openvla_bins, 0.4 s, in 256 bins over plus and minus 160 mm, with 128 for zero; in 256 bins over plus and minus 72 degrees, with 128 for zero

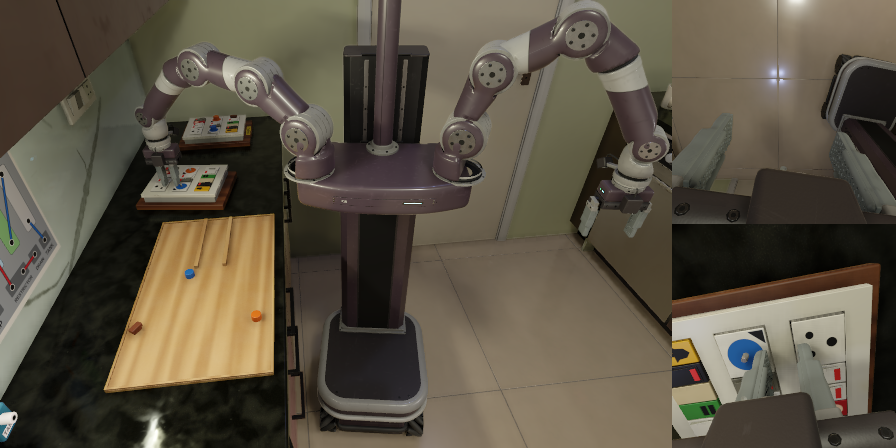R -523 -136 1349, 2 79 61, -100 1 3, 27. L 639 13 1004, 2 79 61, -100 -2 6, 94. Base. Camera 770, -2 -79 -61

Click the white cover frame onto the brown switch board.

130 117 123 128 128 128 73 128 128 128 128 128 128 255 128 128 128
